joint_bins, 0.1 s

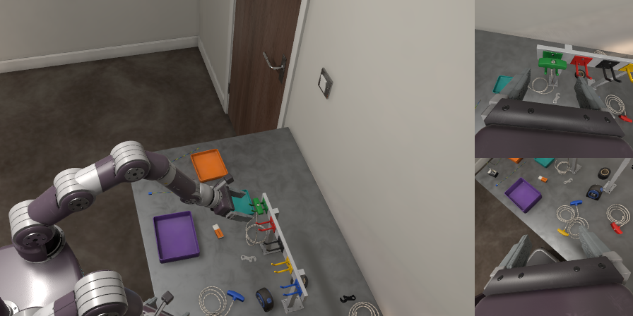R joints 0 2 48 128 133 41 2, 358 -82 279, 47 48 -74, 72 -70 0, 94. L joints 2 55 3 92 160 25 13, 690 183 278, 81 -11 -58, -13 -99 1, 88. Torso joints 858. Camera 269 -614 1616, 27 58 -77, 93 -35 7

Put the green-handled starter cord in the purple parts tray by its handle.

128 128 128 128 128 128 128 255 128 128 128 128 128 128 128 239 128
